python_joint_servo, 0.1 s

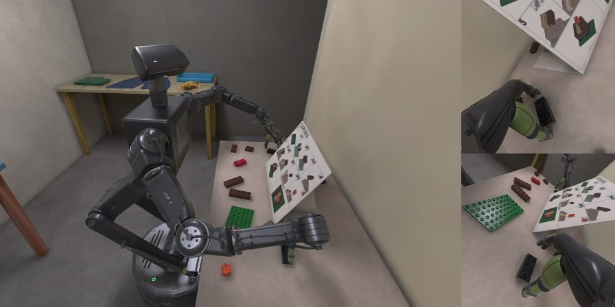R joints 56 45 -33 65 91 -100 -77, 514 -335 58, -1 -1 -100, 2 100 -1, 94, tips 15 -8 124, 24 101 126, 6 101 126, -10 40 66, -21 39 60. L joints 82 67 -94 93 92 -42 -10, 529 322 30, 1 0 -100, -83 55 -1, 81, tips 15 1 125, 24 -95 127, 6 -95 125, -10 -40 66, -21 -39 59. Torso joints 307. Base. Camera 346 -809 680, -5 85 -52, 100 7 2
right.servo_j([0.969, 0.787, -0.569, 1.139, 1.595, -1.749, -1.345])
right.gripper.move(0.094)
right.move_thumb(0.015, -0.008, 0.124)
right.move_index(0.024, 0.101, 0.126)
right.move_middle(0.006, 0.101, 0.126)
right.move_ring(-0.010, 0.040, 0.066)
right.move_little(-0.021, 0.039, 0.060)
left.servo_j([1.431, 1.167, -1.640, 1.627, 1.600, -0.728, -0.174])
left.gripper.move(0.081)
left.move_thumb(0.015, 0.001, 0.125)
left.move_index(0.024, -0.095, 0.127)
left.move_middle(0.006, -0.095, 0.125)
left.move_ring(-0.010, -0.040, 0.066)
left.move_little(-0.021, -0.039, 0.059)
torso.move(0.307)
base.move(0.000, 0.000, 0.000)

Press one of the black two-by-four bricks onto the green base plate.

right.gripper.move(0.095)
right.move_ring(-0.010, 0.041, 0.066)
left.servo_j([1.414, 1.163, -1.643, 1.622, 1.593, -0.708, -0.176])
left.gripper.move(0.079)
left.move_thumb(0.015, -0.002, 0.124)
left.move_index(0.023, -0.103, 0.125)
left.move_middle(0.007, -0.090, 0.125)
